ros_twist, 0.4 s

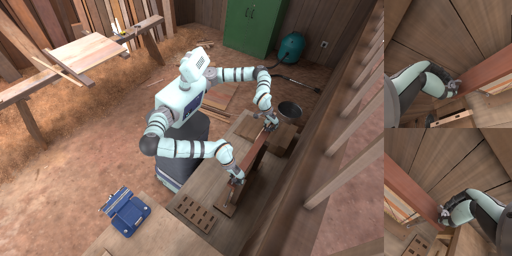R 551 -267 382, -5 0 -100, 100 0 -5, 15, tips 13 23 105, 18 51 105, 3 52 106. L 549 111 383, -9 1 -100, -97 -24 8, 17, tips 12 -24 105, 18 -55 106, 5 -52 106. Base. Camera 649 -737 1286, -38 51 -77, 80 60 0

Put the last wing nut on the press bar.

right_twist: {linear: {x: -0.006, y: 0.001, z: 0.002}, angular: {x: 0.01, y: -0.07, z: 0.00}}
right_gripper: {position: 0.018}
right_thumb: {thumb_x: 0.001, thumb_y: -0.038, thumb_z: 0.008}
right_index: {index_x: 0.001, index_y: 0.017, index_z: 0.004}
right_middle: {middle_x: -0.001, middle_y: 0.022, middle_z: 0.006}
left_twist: {linear: {x: 0.013, y: 0.002, z: 0.003}, angular: {x: -0.01, y: -0.10, z: 0.02}}
left_gripper: {position: 0.018}
left_thumb: {thumb_x: -0.001, thumb_y: 0.025, thumb_z: 0.006}
left_index: {index_x: 0.001, index_y: -0.014, index_z: 0.001}
left_middle: {middle_x: 0.000, middle_y: -0.021, middle_z: 0.006}
cmd_vel: {linear: {x: 0.000, y: 0.000}, angular: {z: 0.000}}
